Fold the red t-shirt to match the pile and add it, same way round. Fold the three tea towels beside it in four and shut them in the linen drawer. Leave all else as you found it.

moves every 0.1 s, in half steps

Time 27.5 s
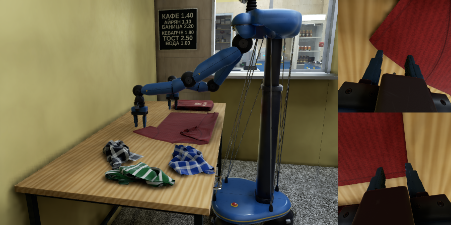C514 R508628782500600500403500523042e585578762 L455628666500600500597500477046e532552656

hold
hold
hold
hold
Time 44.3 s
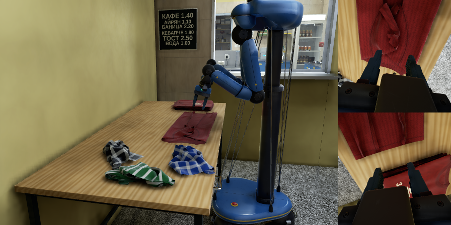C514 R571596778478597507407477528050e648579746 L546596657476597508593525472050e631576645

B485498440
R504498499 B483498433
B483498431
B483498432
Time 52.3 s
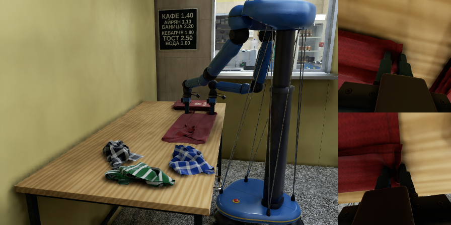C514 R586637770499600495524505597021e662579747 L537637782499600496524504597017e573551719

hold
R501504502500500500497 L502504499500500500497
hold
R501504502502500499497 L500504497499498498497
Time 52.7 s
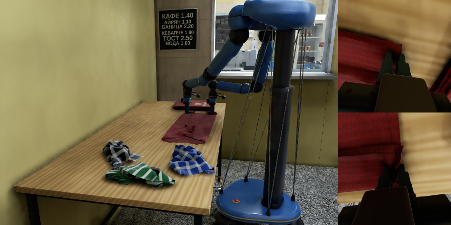C514 R586637770498600495523505597016e662579747 L537637782499600496524504597012e573551719

hold
R503504500502500499497 L502504499500500500497
hold
R501504502500500500497 L502504499
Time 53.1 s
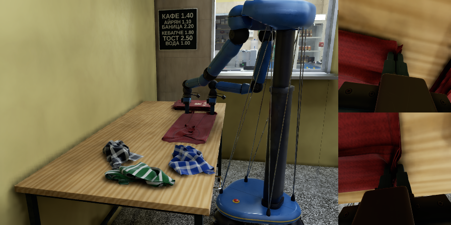C514 R586637770499600496523504597013e662579747 L537637782499600496523504597005e573551719

hold
R503504500500500500497
hold
hold
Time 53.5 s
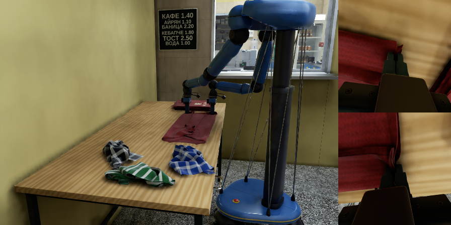C514 R586637770498600495523505597009e663579747 L537637782499600496523504597005e573551719

R503504500500500497500
hold
hold
hold
L502502499499500498540
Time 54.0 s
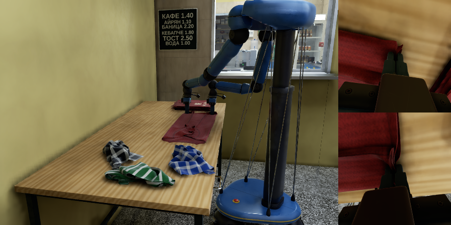C514 R586637770499600495523505597008e662579747 L537637782499600496523504597005e573551719

L502500499
L502496499
L500494500
L500494500
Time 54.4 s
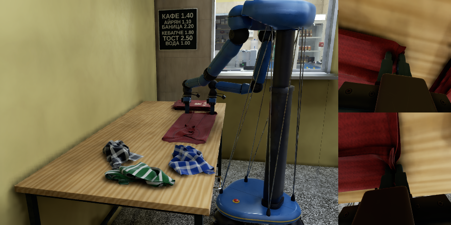C514 R586637770499600495523505597009e662579747 L537637782499600495524505597020e573551719

L500494503498500501500
L501496502496500501500
hold
L500500500497500500500
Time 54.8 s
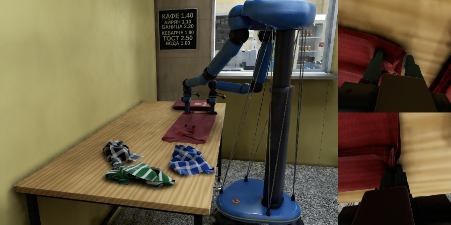C514 R586637770499600495523505597009e662579747 L537636782499600493524507597045e573550720

L498500501496500501500
hold
L501498502498500501500
L502500499496500501500
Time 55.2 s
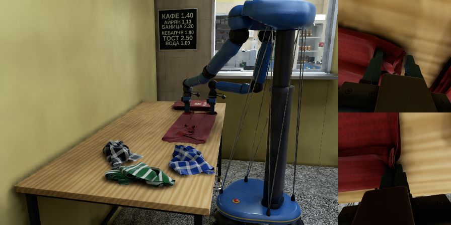C514 R586637770499600495523505597009e662579747 L537636783498600491523509597045e573548722

L500502500
L500506503
L500512500
L500508500498500501500
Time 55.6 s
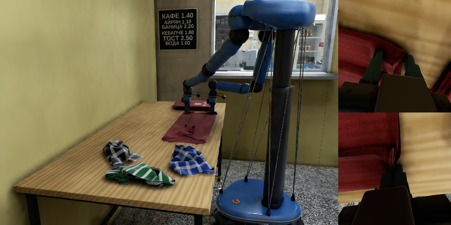C514 R586637770499600495523505597009e662579747 L537637783498599490523511597045e571543725

L500506500
hold
R501506502
hold
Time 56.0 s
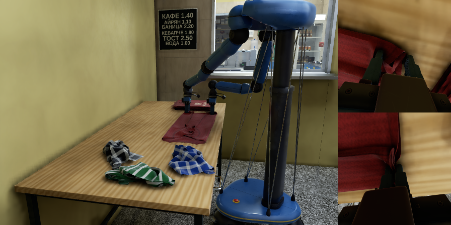C514 R586637770499600495523505597009e662579747 L537638783497599489523511597045e570540727

hold
L500504500500500500497
L500506497
hold
L499508496
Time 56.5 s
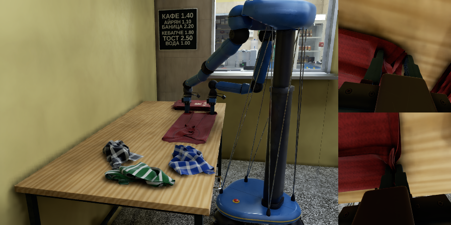C514 R586637770499600495523505597009e662579748 L537638783497599490523511597042e571540727

L499506496499500498497
hold
L501506494497500500497
hold
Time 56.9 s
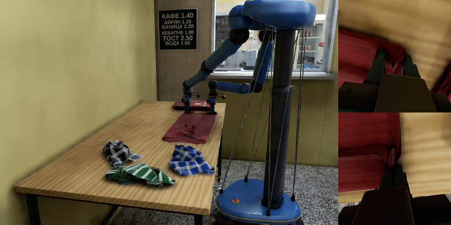C514 R586637770498600495523505597009e662579748 L537638783498599490524510597038e570539728

L499506493498500501497
hold
L499506496499500498497
hold
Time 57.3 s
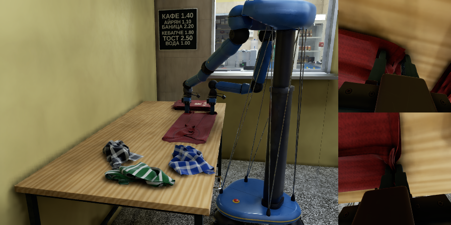C514 R586637770498600495523505597008e662579748 L537638783498599490524510597033e570540728

L499506496498500501497
hold
L501506494500498500497
hold
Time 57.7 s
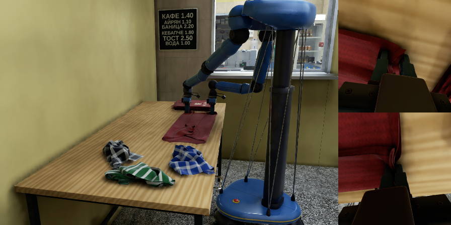C514 R586637770499600495523505597009e662579747 L537638782497599490523511597027e571541726

L500506497499500498497
hold
L502506499500500500497
hold
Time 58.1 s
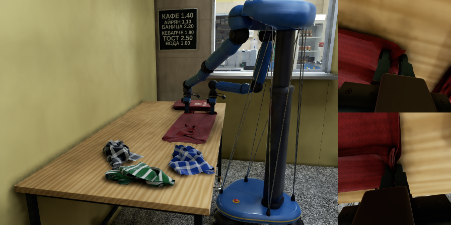C514 R586637770499600495523505597009e662579748 L537638782497599489523511597023e570541727

L502506499500500500497
L502506499
L501506502500500497497
hold
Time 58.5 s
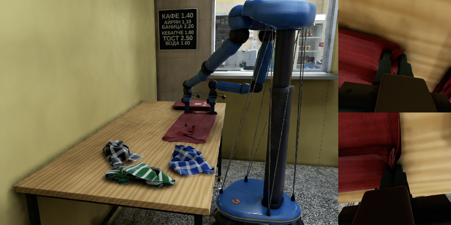C514 R586637770499600496523505597008e662579747 L537638782497599489523511597018e570539728

L501506502500500500497
Le503510495
L502506499502500499497e502514493
Le501508494
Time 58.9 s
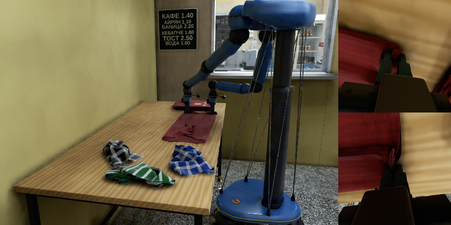C514 R586637770499600495523505597008e662579747 L537638782497599489523512597015e570539728

L502506499500500500497
hold
hold
hold
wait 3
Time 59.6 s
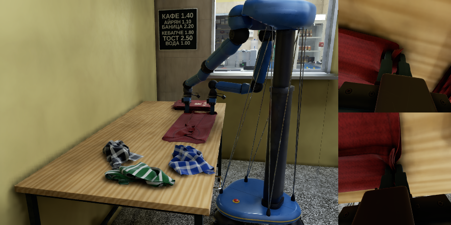C514 R586637770499600495523505597008e662579748 L537638782497599489523512597014e570539728

R503504500500500500497 L501506502502500499494e500506497
Le500508497
R501504502502500499497
R501504502500500497497 L502504499
